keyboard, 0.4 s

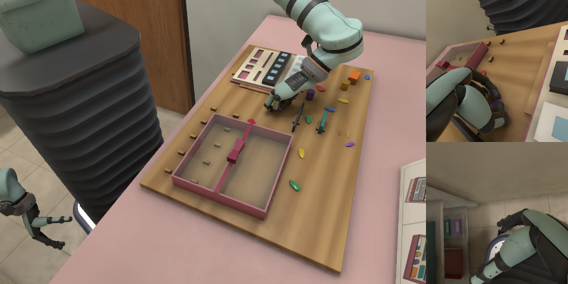R -427 704 312, 88 47 -3, -44 80 -41, 81, tips 13 -10 103, 18 89 104, 3 90 105. L 149 442 509, -8 98 17, 86 -1 50, 1, tips 14 -29 90, 17 -48 91, 6 -37 53. Base. Camera 1255, -2 74 67, 100 2 0

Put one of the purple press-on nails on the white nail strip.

L> r3 x1 thumb 1 2 2 index 0 -2 2
